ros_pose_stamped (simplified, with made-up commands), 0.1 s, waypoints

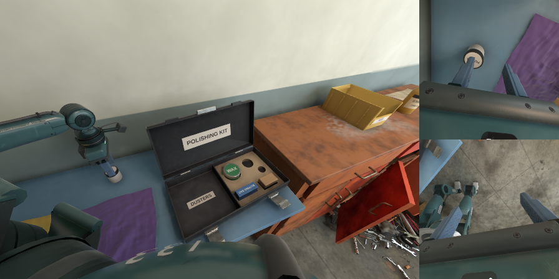R 333 -320 292, 0 0 -100, 26 -97 0, 110. L 306 479 102, -1 0 -100, -66 -75 1, 53. Base. Head 20 41. Camera 108 29 530, 71 26 -66, 35 -94 0
right_pose: {position: {x: 0.3333, y: -0.3200, z: 0.2925}, orientation: {x: 0.992, y: 0.130, z: -0.002, w: 0.002}}
right_gripper: {position: 0.1100}
left_pose: {position: {x: 0.3056, y: 0.4794, z: 0.1019}, orientation: {x: 0.935, y: -0.353, z: -0.006, w: 0.002}}
left_gripper: {position: 0.0528}
base: {forward: 0.0000, left: 0.0000, turn_left: 0.000}
head: {pan: 0.352, tilt: 0.720}

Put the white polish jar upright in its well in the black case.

right_pose: {position: {x: 0.3342, y: -0.3200, z: 0.2924}, orientation: {x: 0.991, y: 0.131, z: 0.001, w: 0.000}}
left_pose: {position: {x: 0.3105, y: 0.5141, z: 0.0982}, orientation: {x: 0.935, y: -0.354, z: -0.017, w: -0.006}}
base: {forward: -0.0001, left: -0.0005, turn_left: 0.000}
head: {pan: 0.350, tilt: 0.720}
